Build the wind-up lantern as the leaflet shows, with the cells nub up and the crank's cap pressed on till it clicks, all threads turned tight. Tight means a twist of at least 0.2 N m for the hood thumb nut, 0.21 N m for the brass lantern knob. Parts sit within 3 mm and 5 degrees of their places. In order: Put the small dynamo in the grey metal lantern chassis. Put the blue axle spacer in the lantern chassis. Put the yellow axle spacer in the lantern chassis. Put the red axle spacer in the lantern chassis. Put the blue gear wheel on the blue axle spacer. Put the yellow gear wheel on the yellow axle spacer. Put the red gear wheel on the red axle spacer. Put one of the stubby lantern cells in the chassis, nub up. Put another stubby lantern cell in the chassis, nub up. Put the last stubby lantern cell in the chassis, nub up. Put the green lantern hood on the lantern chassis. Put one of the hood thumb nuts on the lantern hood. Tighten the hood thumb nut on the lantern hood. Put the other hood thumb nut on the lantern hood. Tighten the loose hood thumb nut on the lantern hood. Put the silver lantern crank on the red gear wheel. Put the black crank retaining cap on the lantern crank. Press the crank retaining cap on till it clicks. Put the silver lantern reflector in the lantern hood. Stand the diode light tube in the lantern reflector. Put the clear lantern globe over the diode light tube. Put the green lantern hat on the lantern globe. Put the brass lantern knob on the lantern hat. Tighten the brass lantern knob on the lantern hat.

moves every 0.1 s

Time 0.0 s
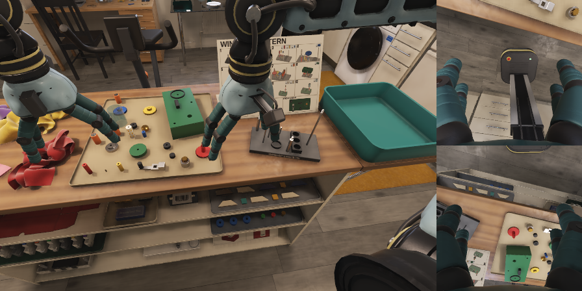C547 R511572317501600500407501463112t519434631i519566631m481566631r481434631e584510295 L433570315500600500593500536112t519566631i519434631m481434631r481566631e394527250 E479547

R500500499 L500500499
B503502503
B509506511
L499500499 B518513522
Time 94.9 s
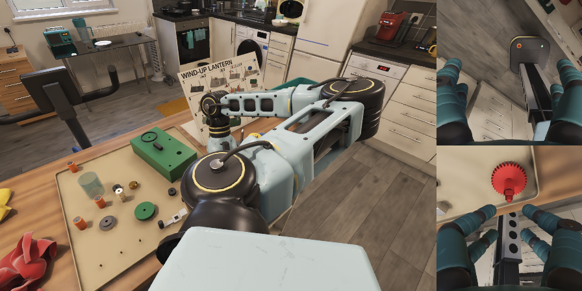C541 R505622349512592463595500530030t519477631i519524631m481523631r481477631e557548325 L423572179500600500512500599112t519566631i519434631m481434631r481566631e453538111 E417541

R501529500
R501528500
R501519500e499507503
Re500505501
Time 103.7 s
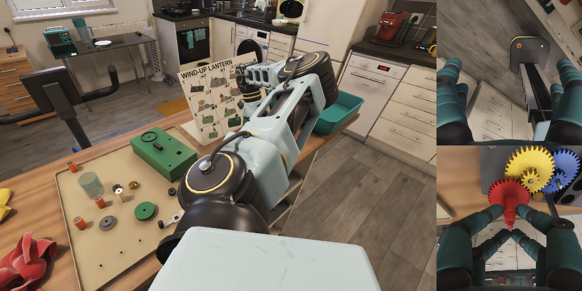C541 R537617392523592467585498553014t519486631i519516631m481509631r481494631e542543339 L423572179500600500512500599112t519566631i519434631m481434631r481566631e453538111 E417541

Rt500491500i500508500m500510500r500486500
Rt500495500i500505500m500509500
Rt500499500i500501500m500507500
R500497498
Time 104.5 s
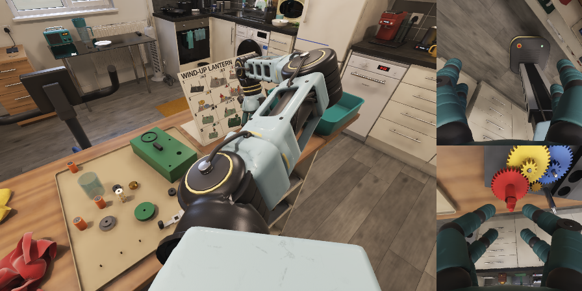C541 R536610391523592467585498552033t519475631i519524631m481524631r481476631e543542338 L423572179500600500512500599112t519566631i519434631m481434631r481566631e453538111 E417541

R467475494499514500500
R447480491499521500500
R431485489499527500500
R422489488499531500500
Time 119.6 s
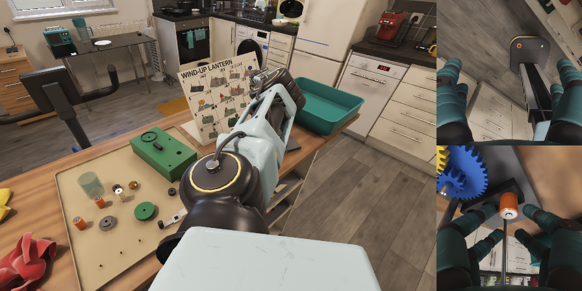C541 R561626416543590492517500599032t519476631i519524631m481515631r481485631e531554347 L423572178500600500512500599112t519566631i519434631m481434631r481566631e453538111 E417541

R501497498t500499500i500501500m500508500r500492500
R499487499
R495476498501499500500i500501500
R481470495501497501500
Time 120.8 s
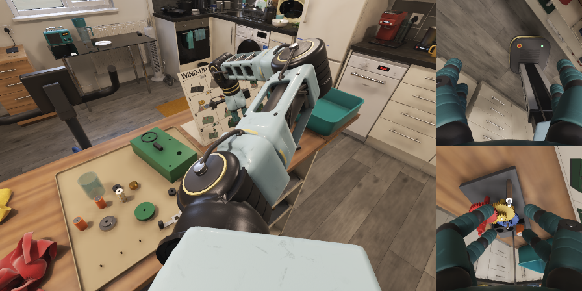C541 R520611406535594503493499600035t519474631i519526631m481525631r481474631e538538341 L423572179500600500512500599112t519566631i519434631m481434631r481566631e453538111 E417541

R421495465498485507500e494502504
R422496463498485507500e491504507
R423497461498485507500e487506510
R424499459498485507500e484509512
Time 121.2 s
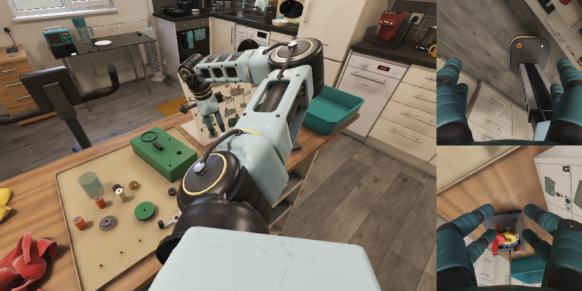C541 R498609397529596507478499598035t519474631i519526631m481525631r481474631e536539342 L423572179500600500512500599112t519566631i519434631m481434631r481566631e453538111 E417541

R425500457497485507500
R426500455497485507500
R427501453497485506500
R429501452497485506500
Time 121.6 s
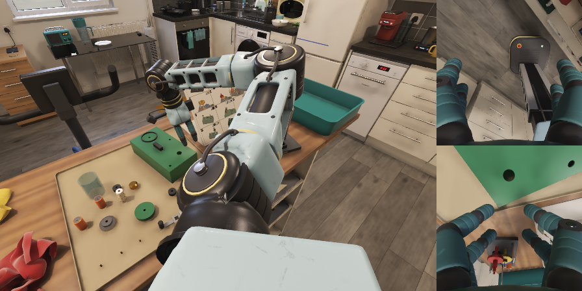C541 R471609382520598509461500592035t519474631i519526631m481525631r481474631e529542347 L423572179500600500512500599112t519566631i519434631m481434631r481566631e453538111 E417541

R430502450496485506500
R431503448496486506500
R433504446496486506500
R434505444496485506500
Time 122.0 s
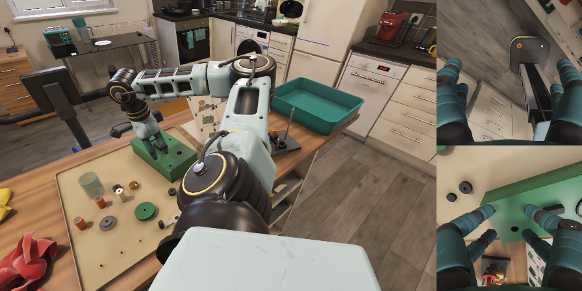C541 R449611366513599508447500585035t519474631i519526631m481525631r481474631e517549352 L423572179500600500512500599112t519566631i519434631m481434631r481566631e453538111 E417541

R436506443496485506500
R438508441496485506500
R440509440496486506500
R442512438496486505500
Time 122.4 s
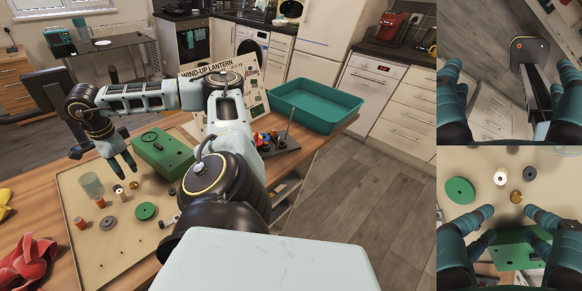C541 R431613351507600506435500576035t519474631i519526631m481525631r481474631e501558354 L423572179500600500512500599112t519566631i519434631m481434631r481566631e453538111 E417541

R444514438495486505500e444526491
R451518441496487504500e447525487
R458521447496489504500e455520486
R471524460497492503500
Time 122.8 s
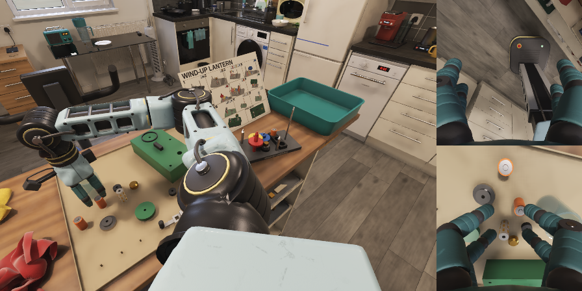C541 R411619330502600502424501564035t519474631i519526631m481525631r481474631e484567351 L424572179500600500512500599112t519566631i519434631m481434631r481566631e454538111 E417541

R482523473498495503500
R492516486
hold
R500503498
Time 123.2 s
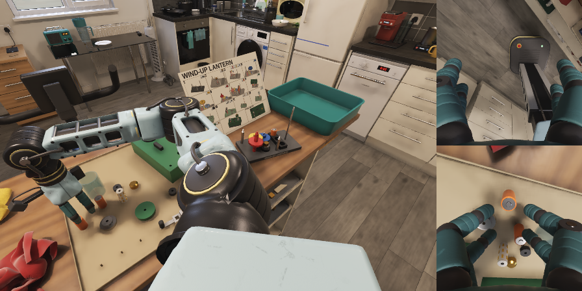C541 R406624323500600500421500561035t519474631i519526631m481525631r481474631e479570349 L424572179500600500512500599112t519566631i519434631m481434631r481566631e454538111 E417541

hold
hold
hold
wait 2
R502499501
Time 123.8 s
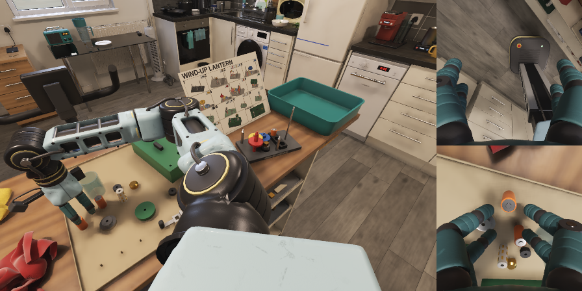C541 R406625323500600500421500561035t519474631i519526631m481525631r481474631e479570349 L424572179500600500512500599112t519566631i519434631m481434631r481566631e454538111 E417541

hold
hold
hold
hold
R501507500
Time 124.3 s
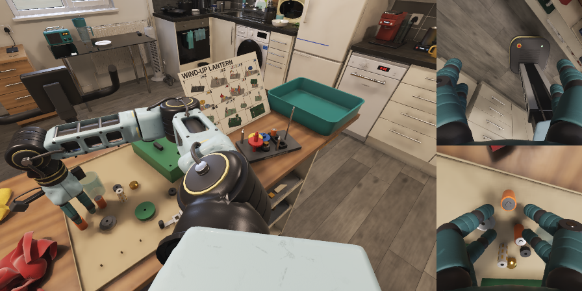C541 R407625324500600500421500561035t519474631i519526631m481525631r481474631e479570349 L424572179500600500512500599112t519566631i519434631m481434631r481566631e454538111 E417541

R502514500
R502518500
R502516500
R501510500
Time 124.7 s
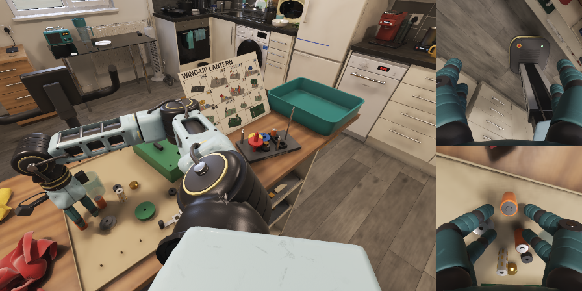C541 R407629324500600500421500561035t519474631i519526631m481525631r481474631e479571349 L424572179500600500512500599112t519566631i519434631m481434631r481566631e454538111 E417541

hold
hold
Rt500505500i500495500m500496500r500504500
hold
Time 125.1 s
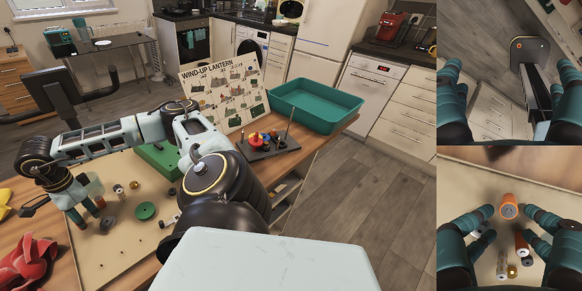C541 R407631324500600500421500561033t519475631i519525631m481525631r481475631e479571348 L424572179500600500512500599112t519566631i519434631m481434631r481566631e454538111 E417541

Ri500495500r500504500
Rt500504500i500495500m500496500r500504500
Rt500504500i500495500m500496500r500504500
Rt500504500i500495500r500504500
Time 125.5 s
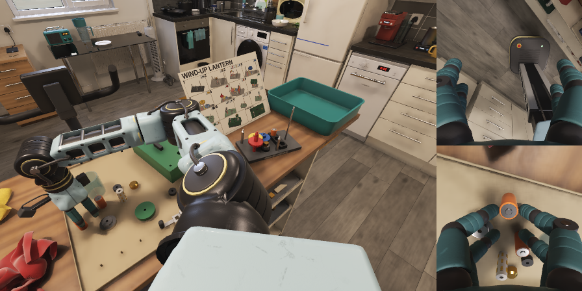C541 R407631324500600500421500561023t519480631i519519631m481520631r481479631e479571348 L424572179500600500512500599112t519566631i519434631m481434631r481566631e454538111 E417541

Ri500495500m500496500r500504500
Rt500499500i500500499m500496501r500504501
Rr500504501
Ri500500499m500496500r500504500
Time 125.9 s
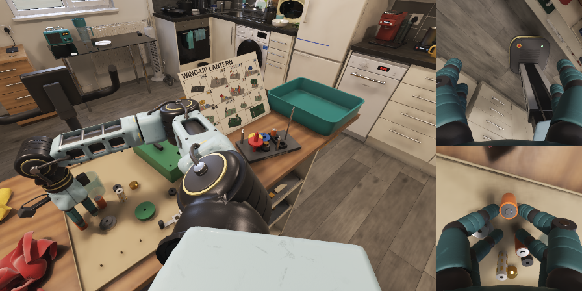C541 R407631324500600500421500561021t519481631i519518631m481516631r481485631e479571348 L424572179500600500512500599112t519566631i519434631m481434631r481566631e454538111 E417541

R501500499m500495500r500506500
Ri500501500m500495500r500506500
Rm500495500r500505500
Rm500495500r500506500
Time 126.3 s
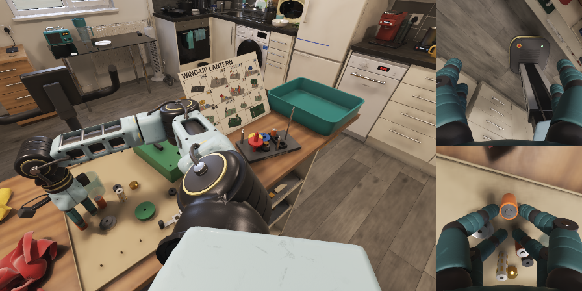C541 R407631324500600500421500561022t519480631i519519631m481511631r481491631e479571348 L424572179500600500512500599112t519566631i519434631m481434631r481566631e454538111 E417541

Rm500495500r500505500
Rm500497500r500502500
Rt500505499i500493498m500494497r500506497
Rt500505500i500496500m500496499r500503499
Rt499500500i500501500m500498499r500502499
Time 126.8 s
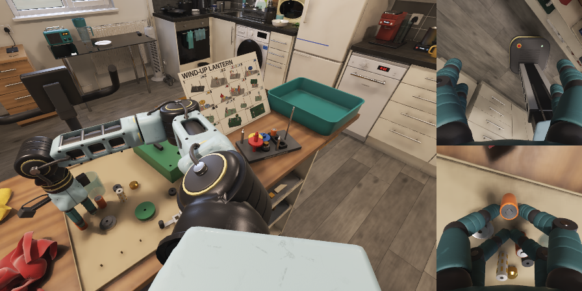C541 R407631324500600500421500561020t519482631i519518631m481507631r481494631e479571348 L424572179500600500512500599112t519566631i519434631m481434631r481566631e454538111 E417541

Rt500503499i500495498m500493497r500508497
Rt500507497i500487496m500487494r500514494
Rt500510496i500483494m500483491r500517491
Ri500485494
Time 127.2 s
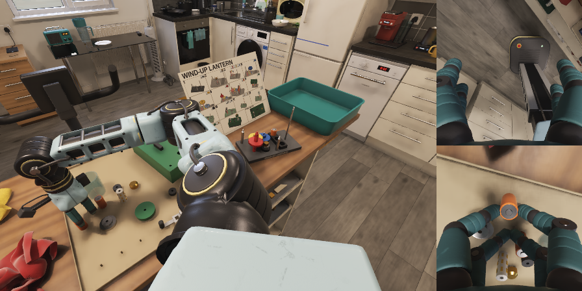C541 R407631324500600500421500561017t519483630i519517630m481506631r481495631e479571348 L424572179500600500512500599112t519566631i519434631m481434631r481566631e454538111 E417541

Rt500510496i500485494m500483491r500517491
hold
R501499500
Rt500509497
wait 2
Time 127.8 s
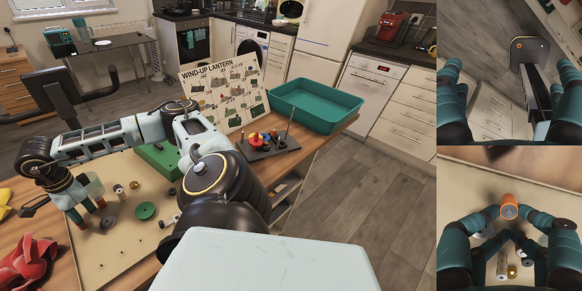C541 R407631324500600500421500561017t519483630i519517630m481506631r481495631e479571348 L424572179500600500512500599112t519566631i519434631m481434631r481566631e454538111 E417541

R503485502500501500500
R506470506500503500500
R517457518500509500500
R529454530500516500500
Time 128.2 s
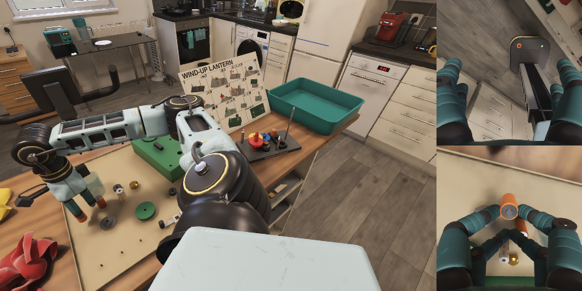C541 R409622327500600500424500565017t519483630i519517630m481506631r481495631e481569350 L424572179500600500512500599112t519566631i519434631m481434631r481566631e454538111 E417541

R542458543500524499500
R552464550500529499500
R558472554500532499500
R562477554500534499500
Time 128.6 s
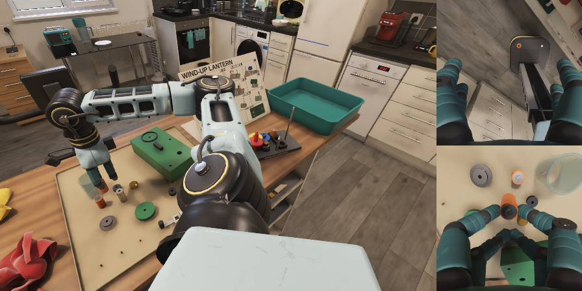C541 R425611342500600500447500585017t519483630i519517630m481506631r481495631e498559354 L424572178500600500512500599112t519566631i519434631m481434631r481566631e454538111 E417541

R565482553500536499500
R568484551500537499500
R570487550500537499500e562468483
R571489548500537499500
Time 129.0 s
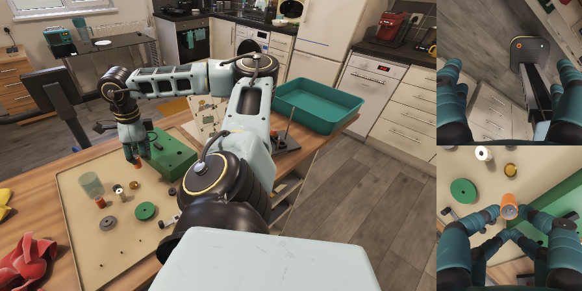C541 R446606359500600500485500599017t519483630i519517630m481506631r481495631e519547351 L423572178500600500512500599112t519566631i519434631m481434631r481566631e453538111 E417541

R572491546500538500500
R573493545500538500500
R574494543500539500500
R575495541500539499500e539486471
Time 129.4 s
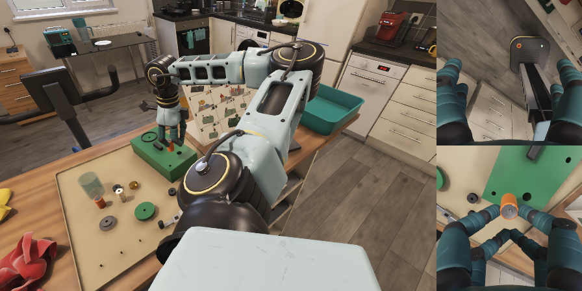C541 R469605373499600499527501596017t519483630i519517630m481506631r481495631e536539342 L423572179500600500512500599112t519566631i519434631m481434631r481566631e453538111 E417541

R576496539500539499500
R577497537501539499500
R579499536501539499500
R580500534501539499500
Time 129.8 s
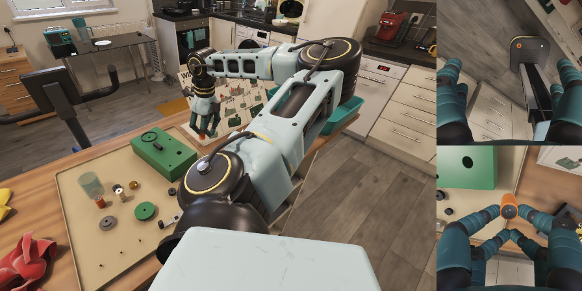C541 R493604385500600500565501576017t519483630i519517630m481506631r481495631e546536334 L423572179500600500512500599112t519566631i519434631m481434631r481566631e453538111 E417541

R580501532500539499500e518498481
R580502530500538499500e515502485
R580504528500538499500
R581506526501538499500
